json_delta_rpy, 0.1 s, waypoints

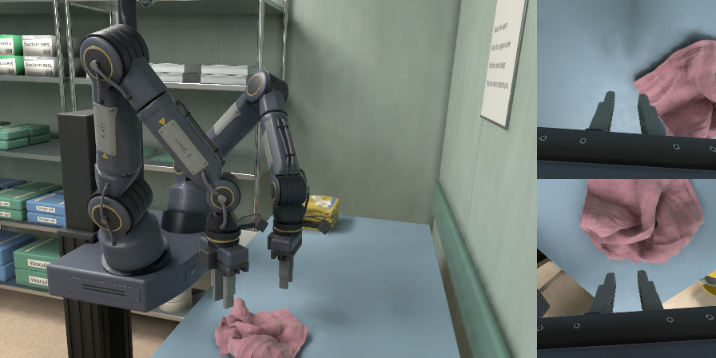R 323 -256 954, 1 0 -100, 81 -58 1, 28. L 412 -63 917, 1 -1 -100, -5 -100 1, 30. Base. Camera 615 -1033 1409, -25 94 -24, 96 26 3

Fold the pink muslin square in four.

{"right": {"position": {"x": -16.4, "y": 7.1, "z": -6.2}, "rotation": {"roll": 0.1, "pitch": 0.1, "yaw": -4.0}}, "left": {"position": {"x": -2.4, "y": -17.8, "z": -9.3}, "rotation": {"roll": 0.3, "pitch": 0.5, "yaw": 2.5}}, "base": {"forward": -0.5, "left": 0.9, "turn_left": 0.0}}
